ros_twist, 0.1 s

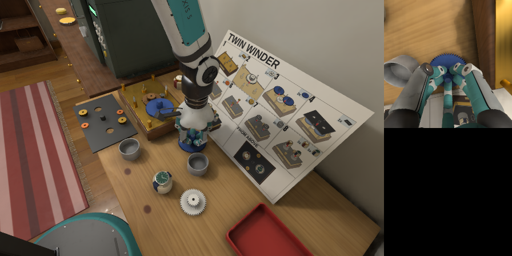R 591 85 24, 0 0 -100, 90 44 0, 19, tips 0 -18 147, 18 -5 147, 11 14 147, -10 14 147, -17 -5 147. Camera 396 -240 505, 33 57 -76, 89 -45 5

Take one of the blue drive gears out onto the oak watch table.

twist: {linear: {x: 0.000, y: 0.000, z: 0.000}, angular: {x: 0.00, y: 0.00, z: 0.00}}
gripper: {position: 0.022}
thumb: {thumb_x: 0.000, thumb_y: -0.027, thumb_z: -0.001}
index: {index_x: 0.024, index_y: -0.008, index_z: 0.000}
middle: {middle_x: 0.000, middle_y: 0.000, middle_z: 0.000}
ring: {ring_x: -0.011, ring_y: 0.009, ring_z: 0.004}
little: {little_x: -0.026, little_y: -0.008, little_z: 0.000}
